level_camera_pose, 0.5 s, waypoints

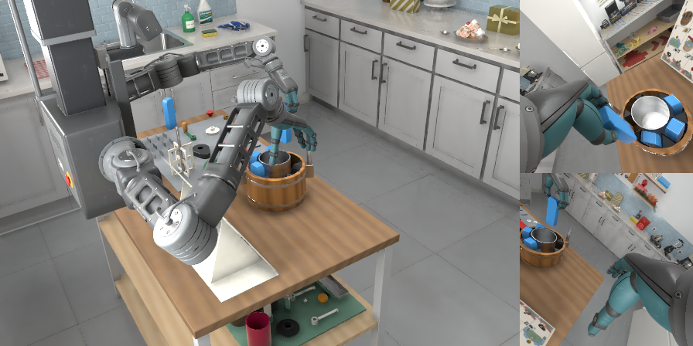R 39 640 1170, 0 100 0, 75 0 66, 96, tips 15 -12 123, 21 106 124, 4 106 125, -13 107 122. L 41 734 1656, -1 100 1, -67 -1 74, 42, tips 15 -18 124, 24 -74 126, 6 -74 125, -10 -43 56. Base. Camera 1035, -3 51 86, 100 6 0
R510660542500600500575500566096t500500500i500500500m500500500r500500500 L510684664499600501433499574042t500500500i500500500m500500500r500500500 B500500500

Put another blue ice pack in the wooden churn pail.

L516686654499600501441499581027t502478495i499512498m500511497
